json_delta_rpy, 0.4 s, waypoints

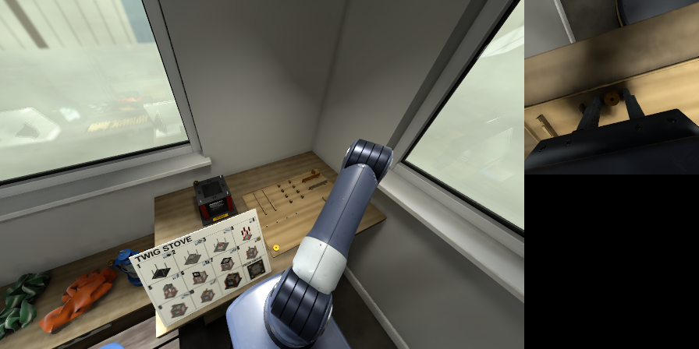R 303 -427 22, 0 0 -100, -1 100 0, 41. Base. Camera 15 116 813, 66 -31 -69, -43 -90 0

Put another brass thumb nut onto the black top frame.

{"arm": {"position": {"x": 0.0, "y": 0.0, "z": -4.0}, "rotation": {"roll": 0.1, "pitch": 0.4, "yaw": 0.0}}, "base": {"forward": 0.3, "left": -0.7, "turn_left": 0.0}}
